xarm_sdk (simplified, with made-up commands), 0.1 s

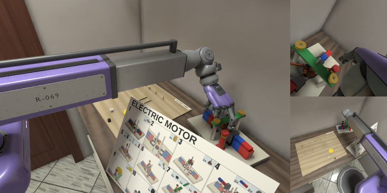R 757 -139 149, 1 0 -100, 1 -100 0, 93, tips 14 -10 122, 23 103 119, 6 105 123, -8 31 78, -19 32 71. Base. Camera 282 -422 584, 41 72 -57, 86 -51 -3
arm.set_servo_cartesian([757.1, -138.6, 148.8, 179.9, -0.4, 0.9])
arm.set_gripper_position(850)
arm.move_thumb(14.5, -10.0, 122.0)
arm.move_index(23.4, 103.5, 119.1)
arm.move_middle(6.1, 104.7, 122.7)
arm.move_ring(-8.2, 30.9, 77.7)
arm.move_little(-18.6, 32.1, 70.7)
base.move(0.0, 0.0, 0.0)

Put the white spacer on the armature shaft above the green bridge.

arm.set_servo_cartesian([745.9, -123.1, 155.7, 179.9, -0.3, 2.1])
arm.set_gripper_position(795)
arm.move_thumb(15.5, -2.9, 122.0)
arm.move_index(23.5, 96.9, 120.7)
arm.move_middle(6.1, 96.3, 122.8)
arm.move_ring(-8.2, 30.6, 76.8)
arm.move_little(-18.4, 32.3, 71.2)
base.move(0.1, -0.1, 0.0)
